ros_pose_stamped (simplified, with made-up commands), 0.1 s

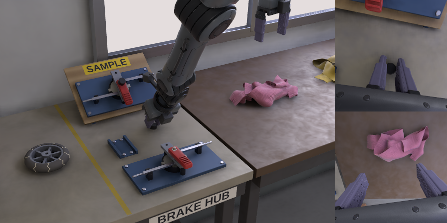R 552 -26 237, 0 0 -100, 28 -96 0, 94. L 527 378 21, 58 7 -81, 12 -99 0, 21. Base. Camera -606 781 759, 80 -32 -50, -37 -93 0
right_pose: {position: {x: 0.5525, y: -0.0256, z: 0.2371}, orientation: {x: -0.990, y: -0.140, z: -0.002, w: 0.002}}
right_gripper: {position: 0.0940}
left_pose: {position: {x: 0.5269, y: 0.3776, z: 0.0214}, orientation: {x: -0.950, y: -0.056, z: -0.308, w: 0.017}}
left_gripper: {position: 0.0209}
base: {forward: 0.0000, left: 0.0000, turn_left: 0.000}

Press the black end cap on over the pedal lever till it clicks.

left_pose: {position: {x: 0.5201, y: 0.3792, z: 0.0474}, orientation: {x: -0.949, y: -0.064, z: -0.308, w: 0.020}}
left_gripper: {position: 0.0000}
base: {forward: 0.0000, left: 0.0002, turn_left: 0.000}
